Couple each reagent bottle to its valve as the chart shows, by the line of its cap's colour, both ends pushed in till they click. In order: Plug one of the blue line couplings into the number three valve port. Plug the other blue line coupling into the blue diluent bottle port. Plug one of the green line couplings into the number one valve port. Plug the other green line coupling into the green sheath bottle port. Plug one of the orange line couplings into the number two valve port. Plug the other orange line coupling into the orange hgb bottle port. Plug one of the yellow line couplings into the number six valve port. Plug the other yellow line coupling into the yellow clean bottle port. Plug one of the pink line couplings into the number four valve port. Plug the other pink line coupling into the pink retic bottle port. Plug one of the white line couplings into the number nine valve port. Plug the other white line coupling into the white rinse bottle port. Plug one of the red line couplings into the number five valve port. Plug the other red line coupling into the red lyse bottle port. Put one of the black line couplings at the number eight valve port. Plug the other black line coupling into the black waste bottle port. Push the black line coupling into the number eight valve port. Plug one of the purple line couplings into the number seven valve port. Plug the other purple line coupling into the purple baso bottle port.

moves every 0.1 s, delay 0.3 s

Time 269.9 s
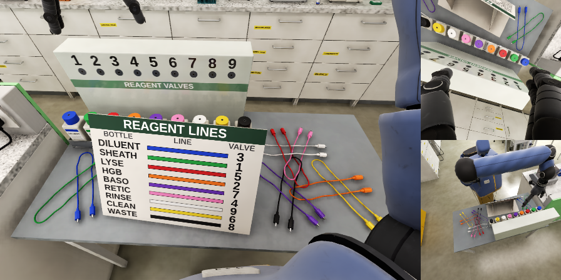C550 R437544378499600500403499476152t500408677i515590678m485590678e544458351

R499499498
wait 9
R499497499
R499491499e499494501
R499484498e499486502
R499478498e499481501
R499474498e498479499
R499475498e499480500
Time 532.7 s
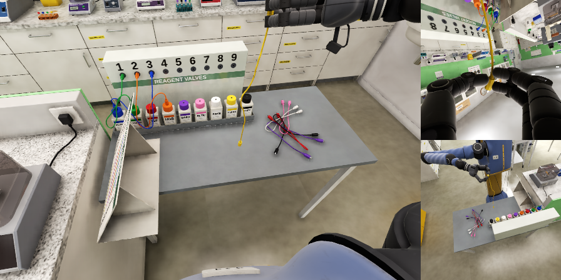C550 R534542376414525545449470419005t500485658i515512660m485513661e691539269

hold
hold
hold
R498499498
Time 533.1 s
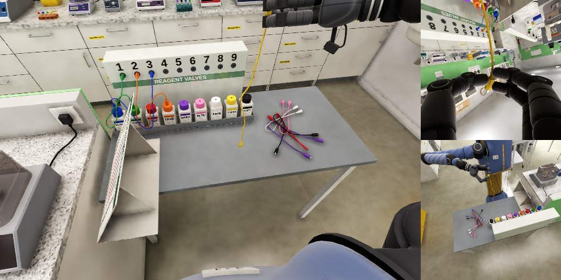C550 R533542376414524545449470419005t500485658i515512660m485513661e691540271

hold
hold
R498498499
hold
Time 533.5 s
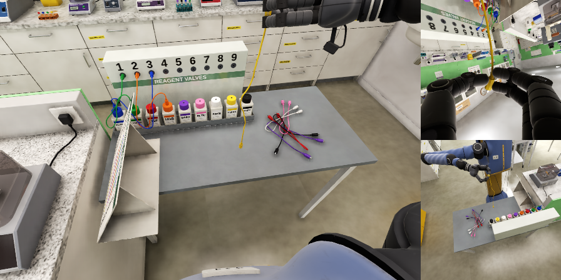C550 R533542376414524545449470419005t500485658i515512660m485513661e691540271

hold
hold
hold
hold
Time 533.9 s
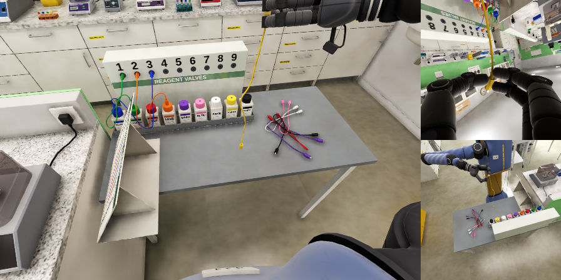C550 R533542376414524545449470419005t500485658i515512660m485513661e691540271

hold
hold
hold
hold
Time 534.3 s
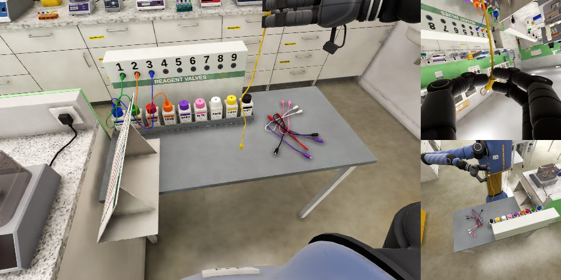C550 R533542376414524545449470419005t500485658i515512660m485513661e691540271

hold
R499501498
R499505498
R499509498
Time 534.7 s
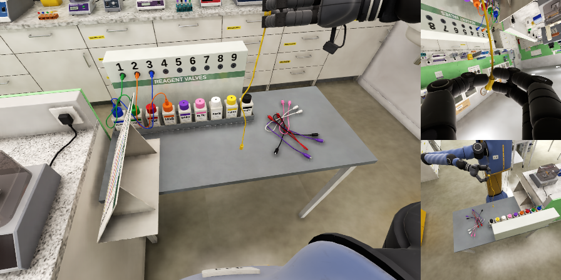C550 R533542376414524545449470419005t500485658i515512660m485513661e691540271

R498512498
R498512499
R499511499
R499509498
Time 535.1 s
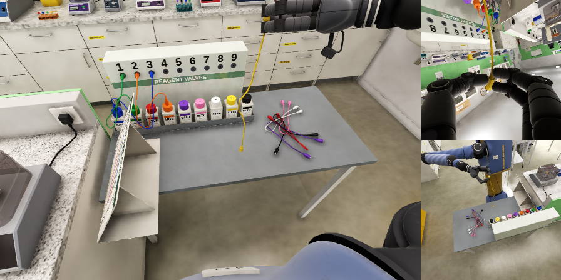C550 R533546376414524545449470420005t500485658i515512660m485513661e691540270

R499506498
R499504498
R499504499
R499505499
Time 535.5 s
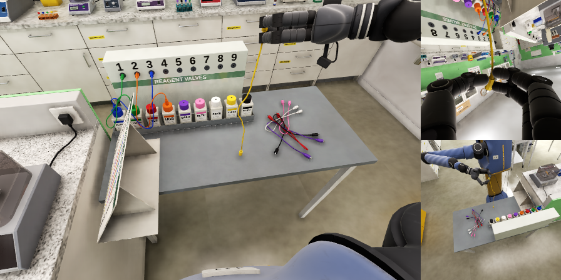C550 R533551376414524545449470419005t500485658i515512660m485513661e691539269

R499505498
R498505498
R498505498
R499506499
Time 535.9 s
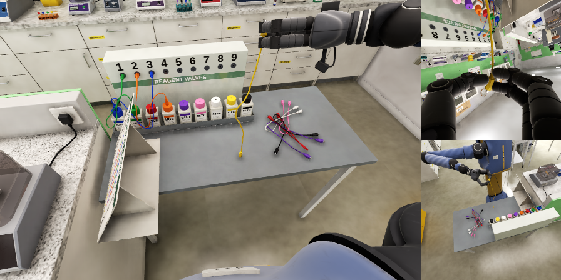C550 R533553376414524545449470419005t500485658i515512660m485513661e691539269

R499508499500500499500
R498513501501499498500
R496517505501499496500
R494523510501499492500
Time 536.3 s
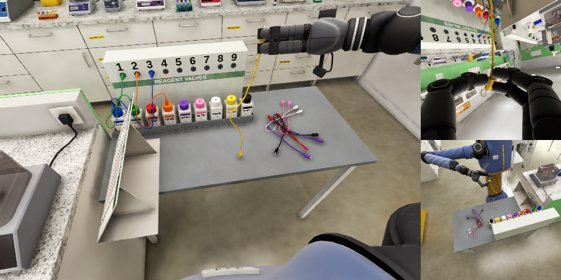C550 R533557376414525545449470419005t500485658i515512660m485513661e691538269

R491527514502498489500
R490529518502498487500i500492496m500491495
R489530520502499485500t500510494i500491496m500490495
R488531520503499484500t500512493i500490495m500489494
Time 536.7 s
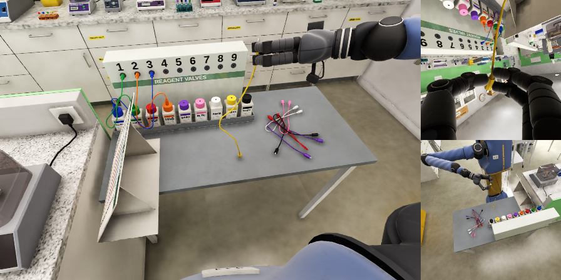C550 R531566380416531544448476418005t500485658i515512660m485513661e691541275

R488531520503500484500
R488530519503501484500
R488529520502501483500e477523549
R486528520501503483500
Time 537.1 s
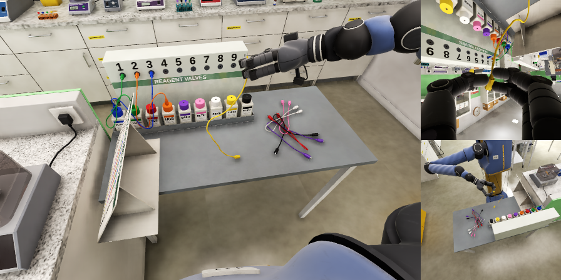C550 R527581389423547543447490416005t500485658i515512660m485513661e686553294

R483525521499505483500
R481518519496507485500
R480510517494509487500
R480506515493510488500
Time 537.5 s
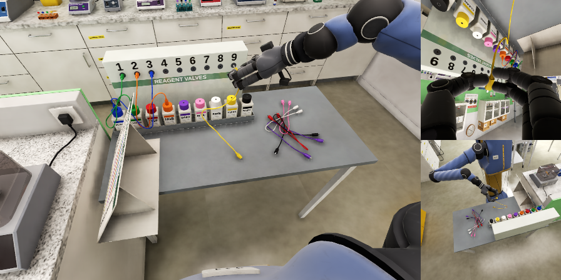C550 R522596399437563545445505417005t500485658i515512660m485513661e675564317

R483502513494510490500
R487500509495508492500e464490535
R488499507495507494500e471483527
R488499507494507494500e474473524
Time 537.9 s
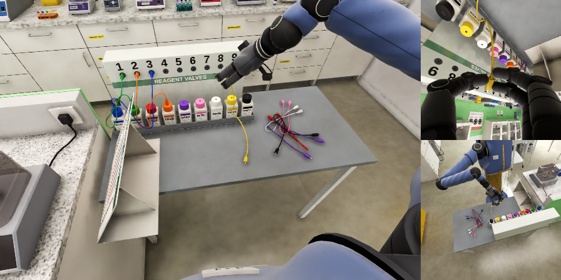C550 R514601406454576545437507423005t500485658i515512660m485513661e655569343

R487499507494507494500e477465521
R487499508495507494500
R487500509494507494500
R484500511492508494500e472454517
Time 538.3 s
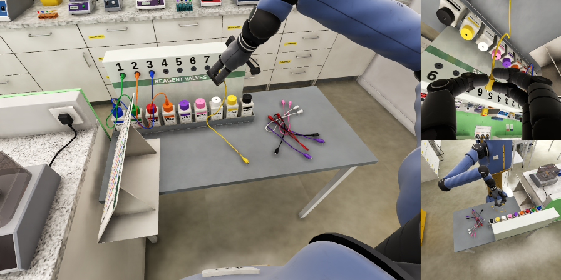C550 R510603411465584542430506429005t500485658i515512660m485513661e641562357

R483501512491509494500e468450516
R482500512491509494500e465456515
R480502515489510493500e456461517
R476503519486512493500e444459518
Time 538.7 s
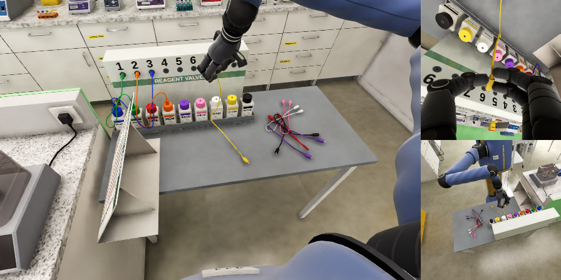C550 R504604416477590536422505437005t500485658i515512660m485513661e629543366

R472504522485514492500e436460517
R473506522485513493500e434466514
R476510521486512495500e439474510
R483514518491509497500t500511494m500490495e454485507
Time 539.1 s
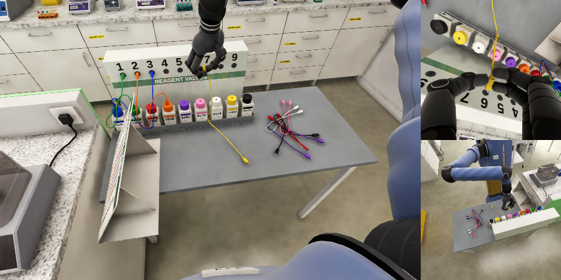C550 R495606423491598520413502451005t500485658i515512660m485513661e608524374

R490518514495505498500t500512493m500489494e469493504
R496519510e481496502
R498518507e488496501
R498512504e493496500
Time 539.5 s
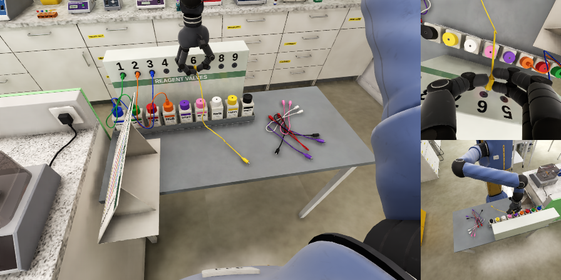C550 R487612432500600502406501465005t500485658i515512660m485513661e583511378

R498506501e495497500
R499502499t500511494i500491496m500490495e497499500
Rt500509496i500493497m500492496
hold
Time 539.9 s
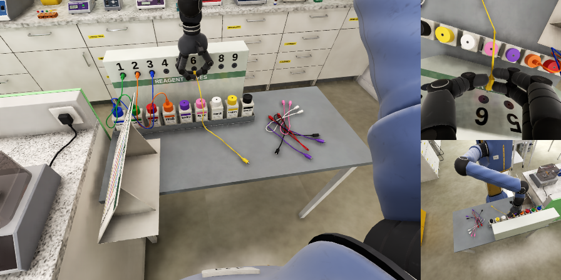C550 R486620436500600501406501465005t500485658i515512660m485513661e576507378

R499498499t500509495
Ri500492496
R499498501e497499500
R499497503500501500500e492496500
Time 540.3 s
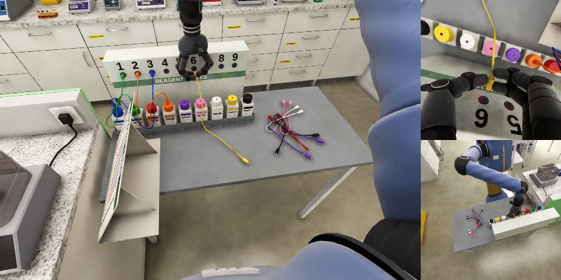C550 R486620436500600502406501465005t500485659i515512661m485513661e576507378

R498496506500502500500e491494499
R499495508501503500500e491494499
R500495507
R499497505500501500500
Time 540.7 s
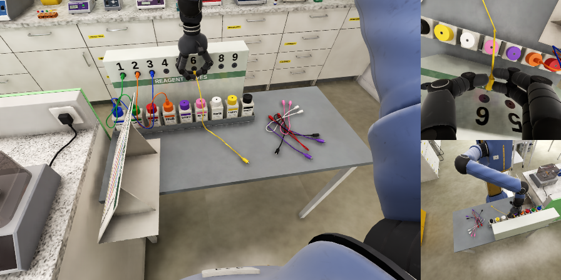C550 R486620437500600501406501466005t500485659i515512661m485513661e575505378

R499499503
R499500502
R499500501
R499500501
